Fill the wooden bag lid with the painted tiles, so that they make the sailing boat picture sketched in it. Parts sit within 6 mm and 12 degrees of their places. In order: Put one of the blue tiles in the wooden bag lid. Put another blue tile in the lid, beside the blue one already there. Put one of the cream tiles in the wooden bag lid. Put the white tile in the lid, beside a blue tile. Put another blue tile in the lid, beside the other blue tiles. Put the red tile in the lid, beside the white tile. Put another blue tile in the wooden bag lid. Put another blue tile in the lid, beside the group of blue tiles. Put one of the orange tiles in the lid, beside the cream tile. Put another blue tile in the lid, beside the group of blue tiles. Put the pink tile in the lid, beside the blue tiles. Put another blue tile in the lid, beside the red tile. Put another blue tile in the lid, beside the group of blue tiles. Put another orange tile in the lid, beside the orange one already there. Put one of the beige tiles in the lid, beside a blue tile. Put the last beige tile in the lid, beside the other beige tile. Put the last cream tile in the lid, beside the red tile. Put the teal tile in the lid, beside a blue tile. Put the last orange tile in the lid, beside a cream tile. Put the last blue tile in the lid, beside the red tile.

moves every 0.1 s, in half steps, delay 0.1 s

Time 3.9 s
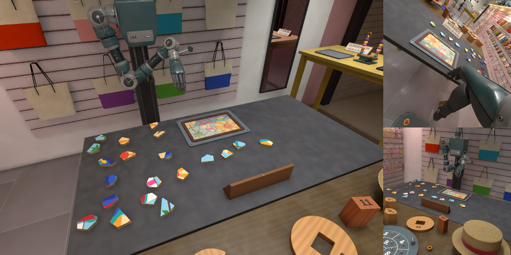C535 R483608512500600500529500404096t515488623i521606624m504606625r487607622l472604602e406606528

hold
Rm500498500
Ri498500500m500481499r500489501l500498501
R501500502i496500500m500456485r500458494l502476507
Ri495500500m502444462r502436467l506446496
Rm502457456r503447447l507438468
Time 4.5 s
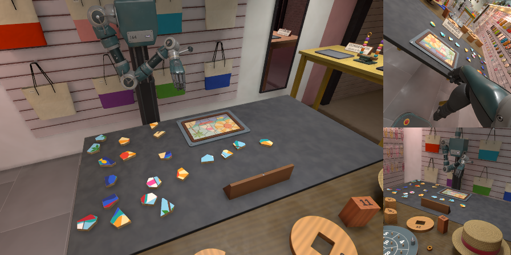C535 R483608512500600500529500404081t515488623i518606624m504563611r488565615l474579609e406606528

Ri498500500m502480467r502475452l504460454
Rm501495486
Rm500499493l501500485
Ri499499500m500500495r500500498l501500494
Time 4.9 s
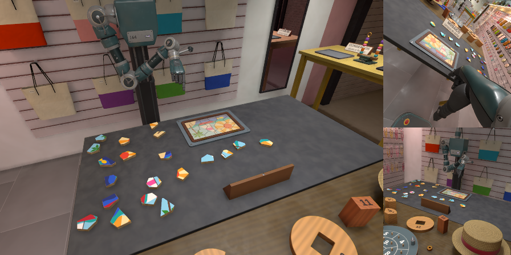C535 R483608512500600500529500404071t515488623i516605624m506543578r490540567l478539564e406606528

R498500494t500506501i499494501l501500496
R495498485500502500500t500511501i500489501
R487498456500506500500t500508501i500492501e492500465
R476498419500510500500t500506500i500494500e482498436
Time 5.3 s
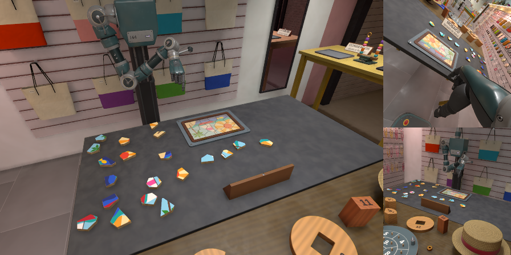C535 R482608508500600500527500404057t515497624i515595625m506543574r490540567l479539560e405606525

R465500379500514500500t500503501i500496501r500500499e471494409
R457500356500516500500t500509501i500491501m500500498r500501498l500500498e458486385
R449502346500518500500t500502500i499500500m500500501r500501500l501500500e451482394
R443504346500518500500i500502499m500500501l500500501e448484423
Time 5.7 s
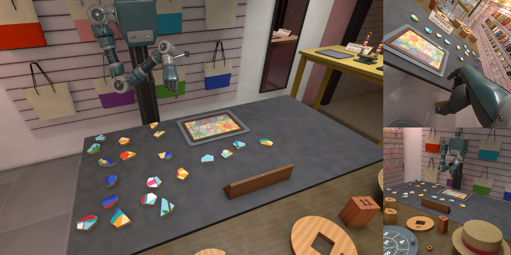C535 R474608480500600500516500401048t515503625i515589626m506543573r490540565l479539559e398603505

R435508353498518501500m500500501r500500501l500500501e445488445
R428510360498520501500e442488454
R418514365497522499500e438486462
R405518372498522501500
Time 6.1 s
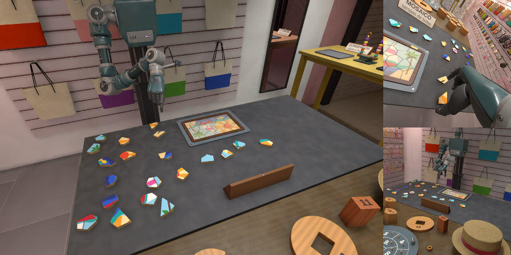C535 R459611450500600501502501400052t515501624i515593625m506543574r490540566l478539560e386600494

R392522383498522501500e433494489
R381524395498522501500
R372530411498520501500
R364532424498520501500
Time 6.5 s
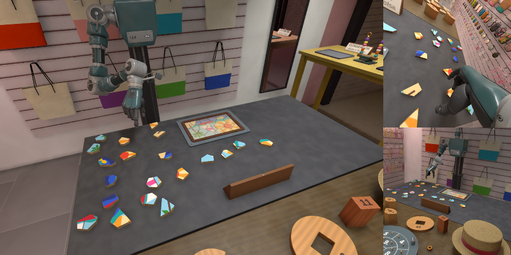C535 R438615429500600501489501401052t515501624i515593625m506543574r490540566l478539560e376599493

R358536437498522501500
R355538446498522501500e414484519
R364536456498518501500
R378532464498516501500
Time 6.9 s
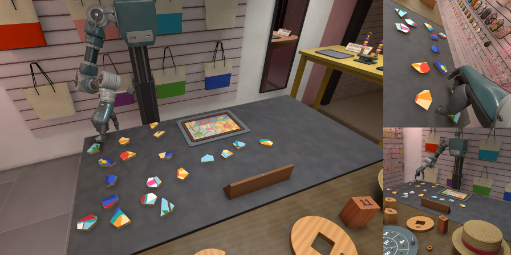C535 R405624415500600500473500404052t515501624i515593625m506543574r490540566l478539560e354596497

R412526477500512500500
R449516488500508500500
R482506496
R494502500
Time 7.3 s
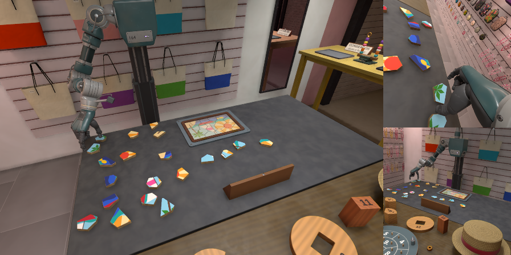C535 R392629411500600500467500406052t515501624i515593625m506543574r490540566l478539560e348594499

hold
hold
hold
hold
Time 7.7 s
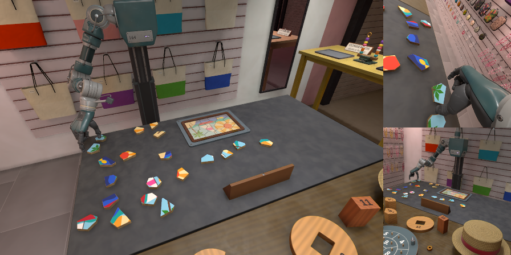C535 R391629411500600500467500406052t515501624i515593625m506543574r490540566l478539560e348594499

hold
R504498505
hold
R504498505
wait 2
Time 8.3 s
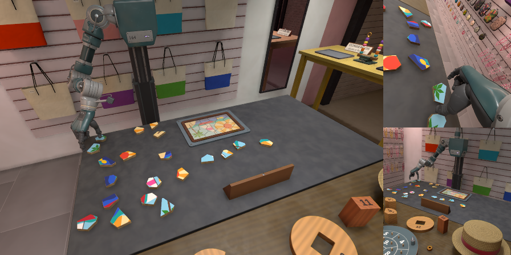C535 R392629411500600500467500406052t515501624i515593625m506543574r490540566l478539560e348594499

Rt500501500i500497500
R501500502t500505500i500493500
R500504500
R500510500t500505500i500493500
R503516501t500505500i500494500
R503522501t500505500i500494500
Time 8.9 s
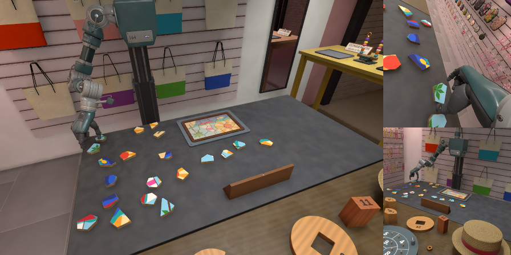C535 R392630411500600500467500406044t515505624i515586625m506543574r490540566l478539560e348594500

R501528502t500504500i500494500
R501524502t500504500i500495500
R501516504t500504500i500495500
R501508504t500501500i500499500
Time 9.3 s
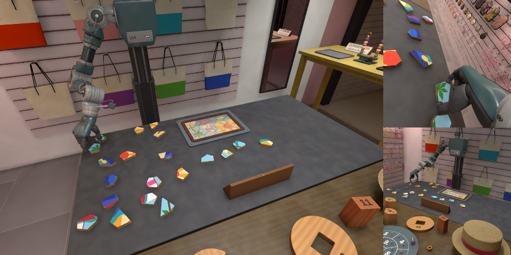C535 R392635411500600500467500406036t515510624i515579625m506543574r490540566l478539560e349595501

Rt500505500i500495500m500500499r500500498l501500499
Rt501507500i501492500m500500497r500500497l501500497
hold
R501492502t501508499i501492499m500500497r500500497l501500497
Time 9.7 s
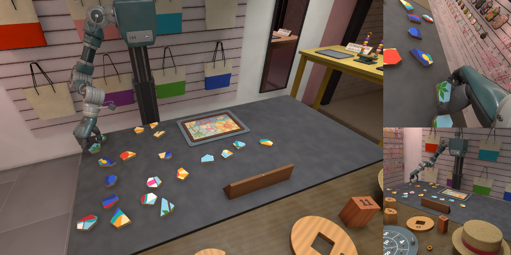C535 R392636411500600500467500406036t515510624i515578625m506544572r490540564l479539558e349595501

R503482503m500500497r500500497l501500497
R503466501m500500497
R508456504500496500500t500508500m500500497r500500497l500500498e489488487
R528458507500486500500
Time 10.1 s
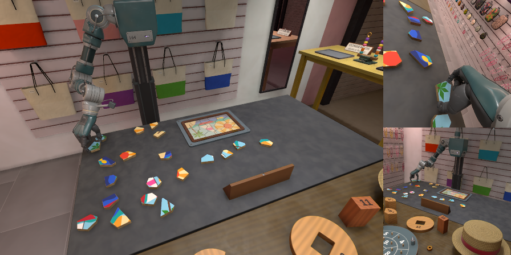C535 R392632411500600500467500406035t515510624i515578625m506544569r490540561l479539555e348594500

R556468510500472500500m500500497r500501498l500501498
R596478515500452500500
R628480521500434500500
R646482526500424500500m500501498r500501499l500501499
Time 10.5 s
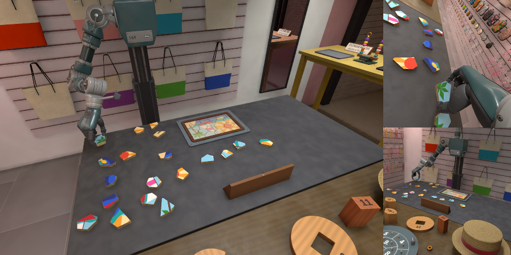C535 R406625413500600500492500400035t515510624i515578625m506544566r490541559l479540553e351593495

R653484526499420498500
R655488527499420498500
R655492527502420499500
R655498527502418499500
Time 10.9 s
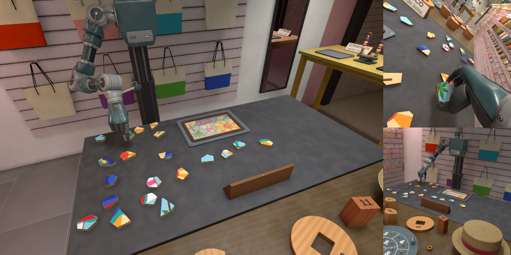C535 R438623418500600500547500412036t515510624i515578625m506545564r490542558l478541552e362592485

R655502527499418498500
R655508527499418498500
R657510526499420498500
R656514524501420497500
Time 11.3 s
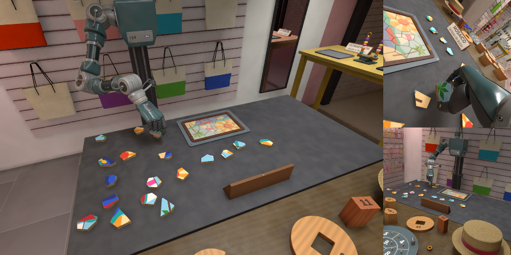C535 R465623423499600500585501447036t515510624i515578625m506545564r490542558l478541552e375588476

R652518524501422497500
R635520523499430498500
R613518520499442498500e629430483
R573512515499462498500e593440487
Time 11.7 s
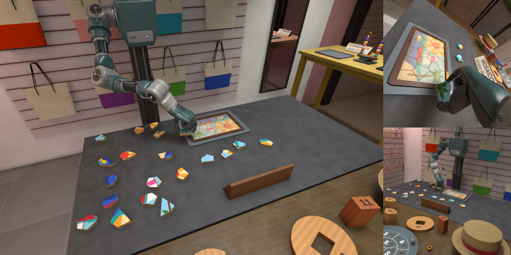C535 R499628428499600500600501504036t515510624i515578625m506545564r490542558l478541552e409575468

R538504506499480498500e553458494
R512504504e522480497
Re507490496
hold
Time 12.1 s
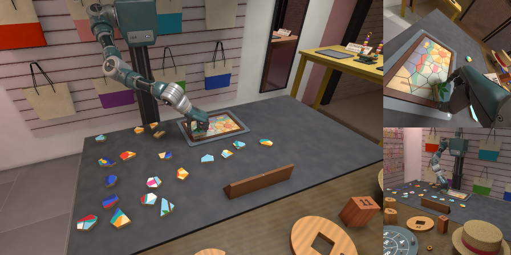C535 R507629429500600500598500518036t515510624i515578625m506545564r490542558l478541552e415569466

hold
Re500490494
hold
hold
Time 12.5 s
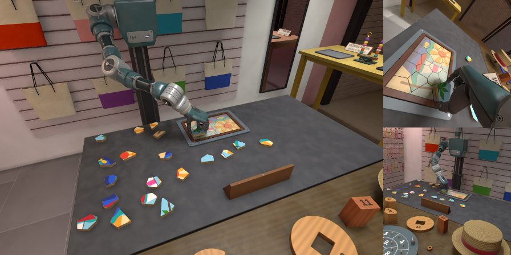C535 R506629429500600500598500518036t515510624i515578625m506545564r490542558l478541552e415568465

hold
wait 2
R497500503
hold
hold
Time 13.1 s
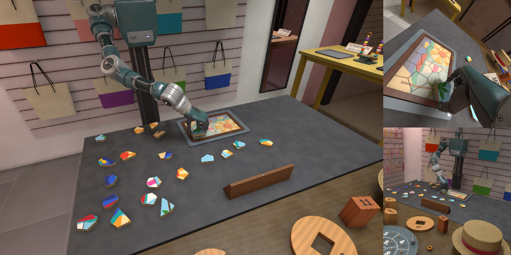C535 R506629429500600500598500517036t515510624i515578625m506545564r490542558l478541552e414568465

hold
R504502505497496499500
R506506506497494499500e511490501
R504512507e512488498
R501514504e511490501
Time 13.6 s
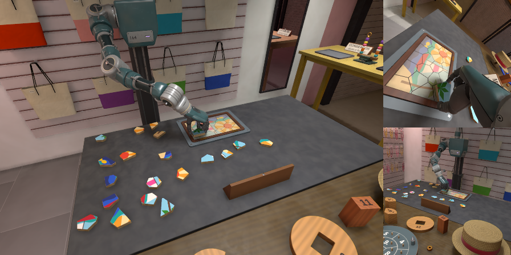C535 R507630430501600499598500520036t515510624i515578625m506545564r490542558l478541552e415568465

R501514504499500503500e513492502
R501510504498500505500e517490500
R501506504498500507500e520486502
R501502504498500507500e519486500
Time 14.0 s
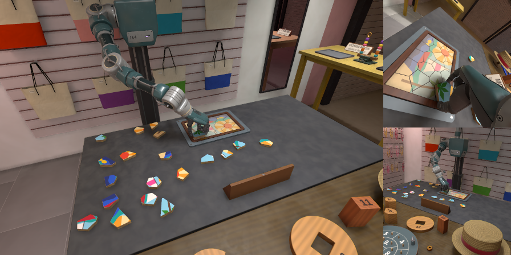C535 R507633430498600498598502520036t515510624i515578625m506545564r490542558l478541552e418565465

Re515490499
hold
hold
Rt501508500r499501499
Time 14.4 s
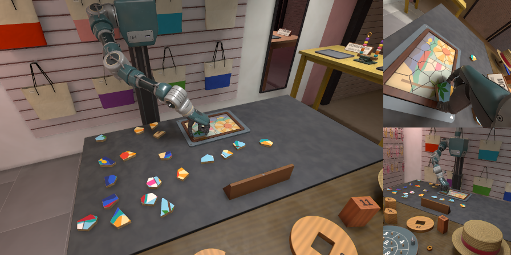C535 R507633430496600498598505520036t515510624i515578625m506545564r490542558l478541552e419564465

Rt501506500i500495500
Rt500502500i500498500r500500499
Rt500499500i500501500r501499501
Ri500501500
Rt499498500i500502500
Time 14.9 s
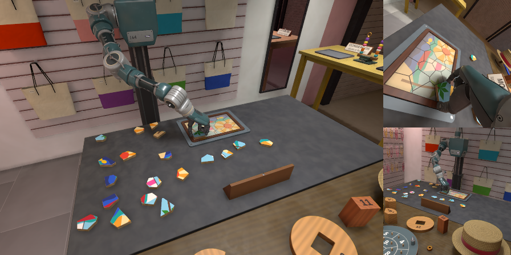C535 R507633430496600498598505520038t515509625i515580625m506545564r491541558l478541552e418564465

Rt500497500i500502500
Ri500502500
R501492502t500499500i500504500m500499504r500500502l500499502
R501484502t500502500m500500506l500499504
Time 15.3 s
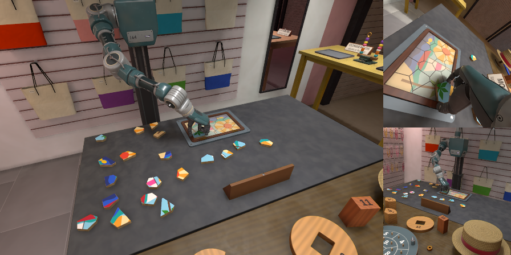C535 R507633430496600498598505520042t515506625i515582625m506544565r491541559l478541552e418564465

R499470503m500500506r499500502l500499503e491486486
R493462504m500500506r499500502l501498503e480484479
R475464502500504500500l501499503
R452476502502510499500m500499503r500500502
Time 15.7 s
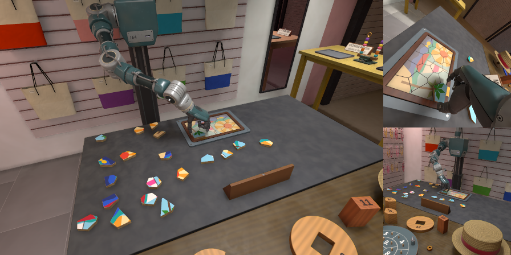C535 R506627430495600498598505519040t515509625i515584625m506544573r490541561l479539557e413562461

R414480502502518499500r500500502
R382484502502526499500m500500501r500500502l500500502
R357486503501530497500r500500502
R349488503501532497500r500500502e333500500
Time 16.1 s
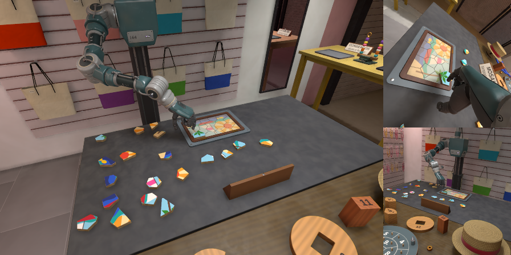C535 R487624429496600499600504505040t515509625i515585625m506543574r490541564l479539559e393564457

R344492503500532500500
R346496502500532500500r500499501
R346500502501532497500r500499501
R346504502501534497500
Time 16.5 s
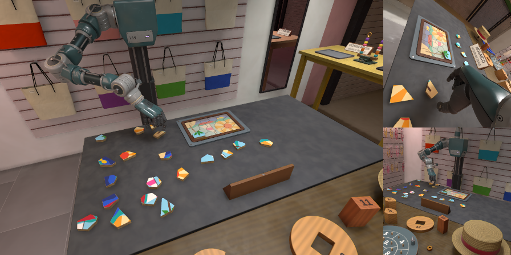C535 R451623429498600500598502479040t515509625i515585625m506544574r490540566l479539559e351563463

R346510500500534500500
R346516500500532500500e384460568
R346520502500532500500e393452571
R348524502500532500500e406448571
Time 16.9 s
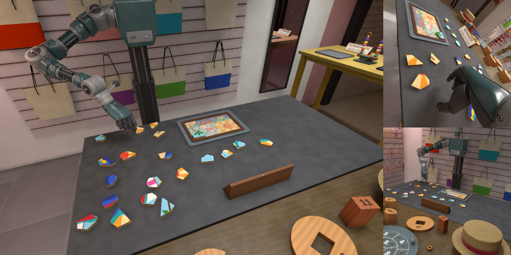C535 R422625429499600500591501459040t515509625i515585625m506544574r490540566l479539559e332558473

R363524503500530500500
R386522501499526498500
R426516500499516498500
R460510501500508500500
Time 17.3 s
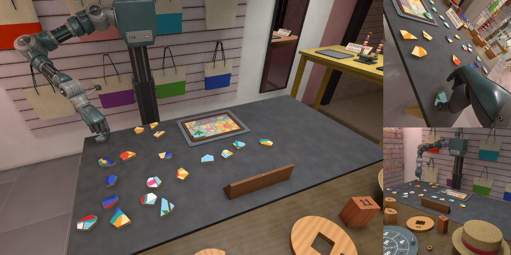C535 R395630429500600500581500441040t515509625i515585625m506544574r490540566l479539559e316549487

R488504502
R499502503
hold
hold
hold
